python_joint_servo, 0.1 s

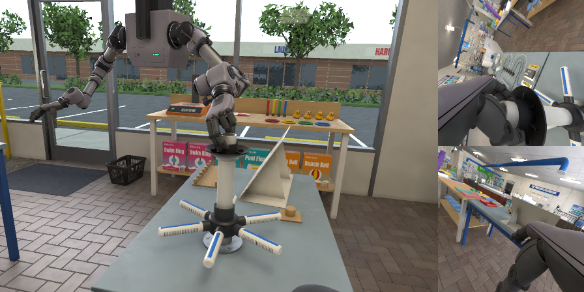R joints -51 58 106 -37 -39 133, 322 -525 213, 38 0 -93, 65 -71 26, 96, tips 15 -12 123, 26 105 124, 5 106 125, -16 106 122, -40 102 103. L joints 6 52 87 26 -56 -3, 499 667 315, -1 46 -89, -100 -3 0, 51, tips 15 -10 125, 23 -77 126, 5 -75 125, -12 -43 56, -28 -40 50. Torso joints 602. Base. Camera 1174 1000 497, -86 -45 -25, -48 88 4
right.servo_j([-0.897, 1.007, 1.850, -0.653, -0.677, 2.329])
right.gripper.move(0.096)
right.move_thumb(0.015, -0.012, 0.123)
right.move_index(0.026, 0.105, 0.124)
right.move_middle(0.005, 0.106, 0.125)
right.move_ring(-0.016, 0.106, 0.122)
right.move_little(-0.040, 0.102, 0.103)
left.servo_j([0.102, 0.906, 1.515, 0.458, -0.974, -0.054])
left.gripper.move(0.051)
left.move_thumb(0.015, -0.010, 0.125)
left.move_index(0.023, -0.077, 0.126)
left.move_middle(0.005, -0.075, 0.125)
left.move_ring(-0.012, -0.043, 0.056)
left.move_little(-0.028, -0.040, 0.050)
torso.move(0.602)
base.move(0.000, 0.000, 0.000)

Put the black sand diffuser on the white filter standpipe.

right.servo_j([-0.900, 1.010, 1.850, -0.654, -0.679, 2.332])
left.servo_j([0.103, 0.906, 1.512, 0.461, -0.974, -0.057])
left.gripper.move(0.052)
left.move_thumb(0.015, -0.009, 0.125)
left.move_index(0.023, -0.078, 0.126)
left.move_middle(0.005, -0.076, 0.125)
left.move_little(-0.027, -0.039, 0.051)
